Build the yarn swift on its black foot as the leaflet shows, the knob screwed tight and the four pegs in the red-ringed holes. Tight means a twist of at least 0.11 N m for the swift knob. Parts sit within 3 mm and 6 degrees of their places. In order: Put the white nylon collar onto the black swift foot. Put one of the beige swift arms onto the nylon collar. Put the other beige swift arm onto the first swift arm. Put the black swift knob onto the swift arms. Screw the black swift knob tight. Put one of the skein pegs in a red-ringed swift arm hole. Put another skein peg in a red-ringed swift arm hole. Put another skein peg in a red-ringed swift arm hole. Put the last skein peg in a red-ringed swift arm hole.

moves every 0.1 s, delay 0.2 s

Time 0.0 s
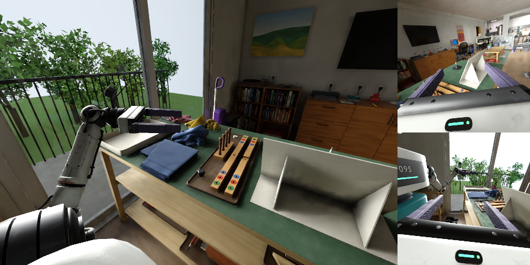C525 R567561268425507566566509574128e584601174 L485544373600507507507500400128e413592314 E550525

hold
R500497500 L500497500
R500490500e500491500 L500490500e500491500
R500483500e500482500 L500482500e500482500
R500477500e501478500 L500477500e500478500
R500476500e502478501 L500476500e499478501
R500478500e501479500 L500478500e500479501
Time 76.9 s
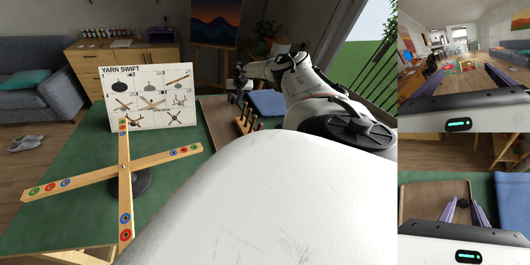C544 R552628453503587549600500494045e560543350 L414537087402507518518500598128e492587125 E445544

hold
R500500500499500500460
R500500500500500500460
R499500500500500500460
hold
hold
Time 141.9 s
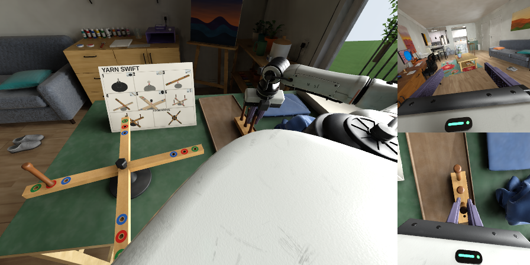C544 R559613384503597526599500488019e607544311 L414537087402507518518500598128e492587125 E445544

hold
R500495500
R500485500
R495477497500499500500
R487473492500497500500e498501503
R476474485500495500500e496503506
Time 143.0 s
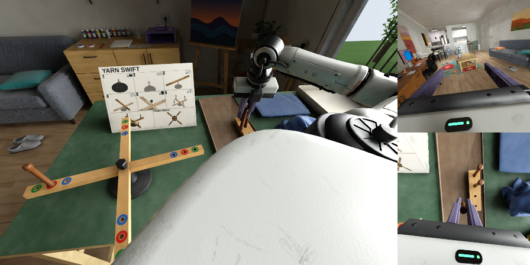C544 R539596372500597526600500500018e603542317 L414538087402507518518500598128e492588125 E445544

R457488473499494500500
R458488472499493500500
R458489470499493500500
R458489469499494500500
R459490468499494500500
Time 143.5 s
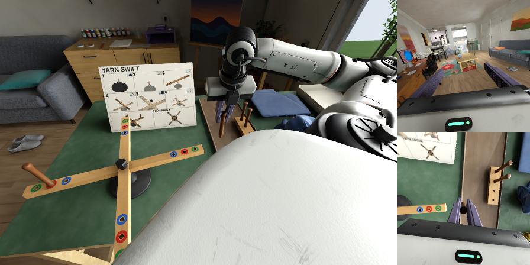C544 R515589357497596526599500512018e590539333 L414537087402507518518500598128e492587125 E445544

R460492467500493501500
R462493465500493501500
R463494464499494500500
R463496463499494500500e447485519
R464497462499494501500e446482513
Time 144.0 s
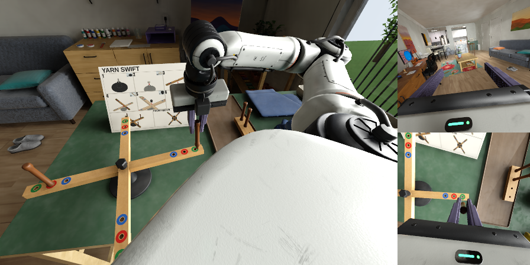C544 R493584338494596526597500524018e565532349 L414537087402507518518500598128e492587125 E445544

R466497460500493501500e442484508
R467498459500493500500e440485504
R468500458499494500500
R469501457499494501500
R471501456499493501500
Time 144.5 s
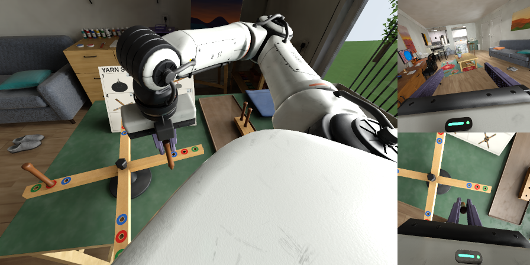C544 R474583316491596525594499535018e532523353 L414537087402507518518500598128e492587125 E445544

R471502456499493500500
R471503456499494500500
R471503456499494501500e450493474
R473505460500494501500e457494474
R477510465500494501500
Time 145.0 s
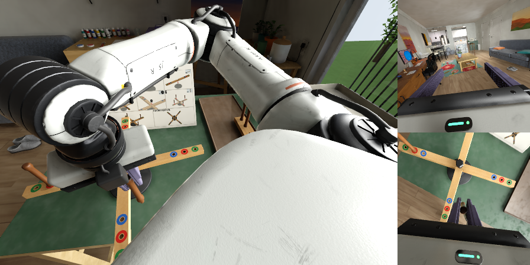C544 R457584291488597523589500546018e500519342 L414537087402507518518500598128e492587125 E445544

R483513474499495500500
R490514486499497500500
R496510494499498501500
R498504498
R500501500
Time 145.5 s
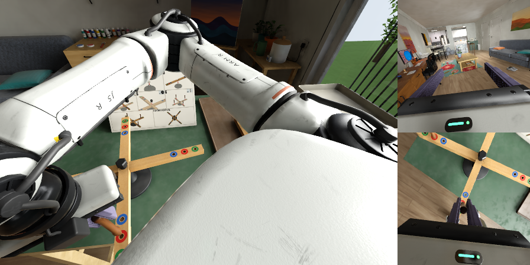C544 R449590279486597522585500553018e487521334 L414537087402507518518500598128e492587125 E445544

hold
hold
R500506501
R500511500
R501512500
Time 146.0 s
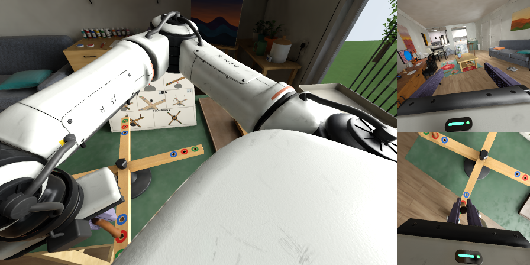C544 R449592279486597522585501553018e487522334 L414537087402507518518500598128e492587125 E445544

R501510500
R500509500
R500509500
hold
R500501500
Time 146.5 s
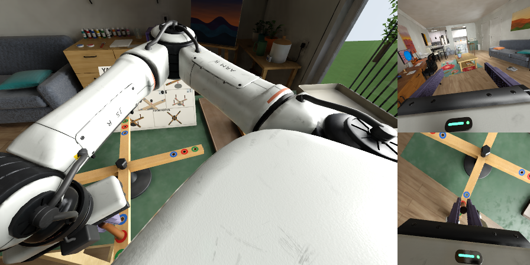C544 R449597279486597522585501553018e487525334 L414537087402507518518500598128e492587125 E445544

R500500500
hold
hold
R500501500
R500501500500500500518
R500501500
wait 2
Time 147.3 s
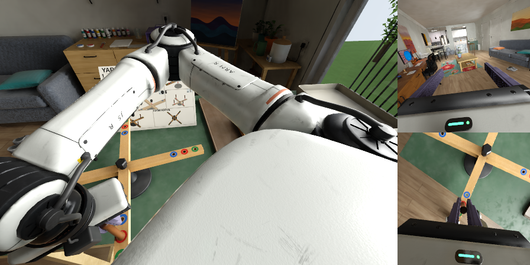C544 R449598279486597522585501553018e487526334 L414537087402507518518500598128e492587125 E445544

hold
hold
hold
hold
R500490500
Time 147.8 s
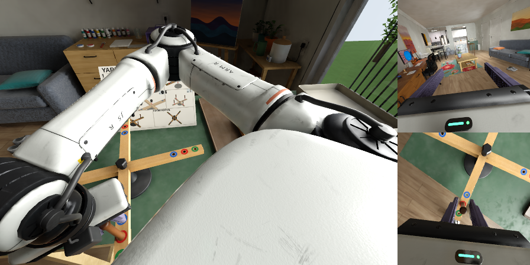C544 R449598279486597522585501553036e487526334 L414537087402507518518500598128e492587125 E445544

R500480500
R500475500
R500473501
R502472502
R505472507501501500500
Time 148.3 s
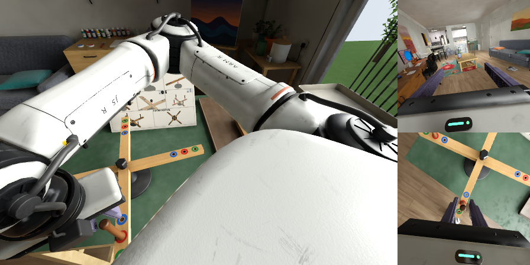C544 R449588279486597522585501553036e488520334 L414537087402507518518500598128e492587125 E445544

R515477520501503500500
R525484533501504500500e539484522
R530490540500505500500e550485525
R531494541500505499500e552497525
R531496541501504499500e553506523
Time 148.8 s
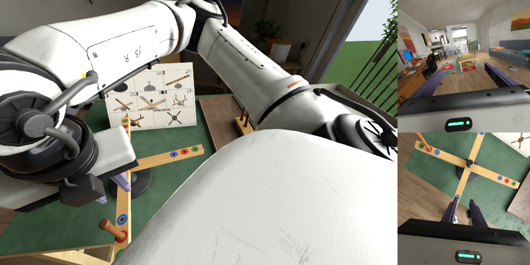C544 R459577292486596523588501548036e505513343 L414537087402507518518500598128e492587125 E445544

R531497542501504500500e555511518
R532497542501505500500e558512514
R532497541501505499500
R532498541502505499500
R532499541502505500500
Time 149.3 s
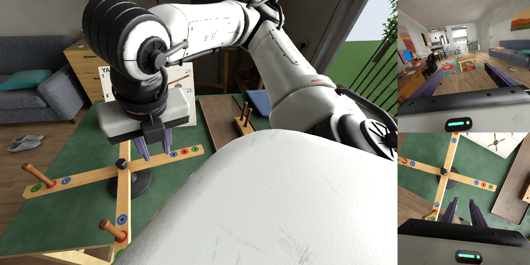C544 R477575315488596525591501541036e537519352 L414537087402507518518500598128e492587125 E445544

R533500541501505500500
R533501540501504499500
R533501540501504499500
R534502539501505500500
R535504539502505500500
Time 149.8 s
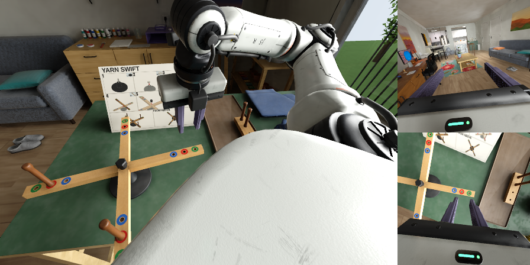C544 R496575338490596527594500533036e569531347 L414537087402507518518500598128e492587125 E445544

R535505539502505500500
R535506538501505500500
R535507537501505499500
R535508537502505499500e524512477
R536509537502504500500e521513477
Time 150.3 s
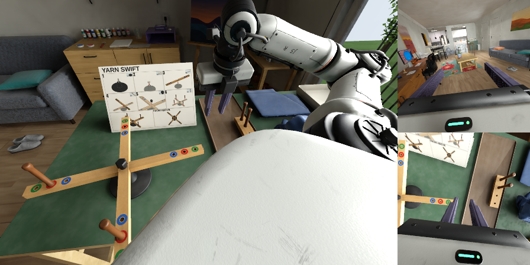C544 R516578359493596529597500524036e591539333 L414537087402507518518500598128e492587125 E445544

R536509536501504500500e518509479
R536510535501505500500e514508482
R536511536502505500500
R536511536502505500500
R536511535501505500500
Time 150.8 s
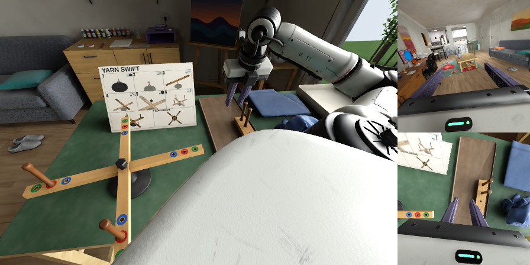C544 R536584379495595531599500516036e600544322 L414537087402507518518500598128e492587125 E445544

R535512534501504500500e504501494
R530515530501504500500e503505495
R524518524501504500500
R514517516502503500500
R506514507
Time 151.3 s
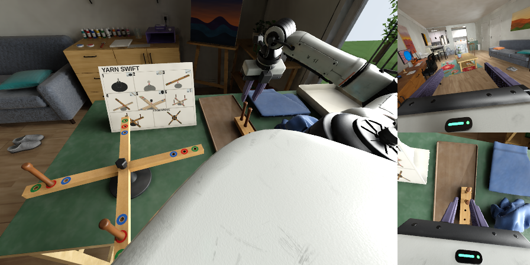C544 R554592396497595531600500508036e602545318 L414537087402507518518500598128e492587125 E445544

R502507503501501500500
R500502501
hold
hold
R499511499
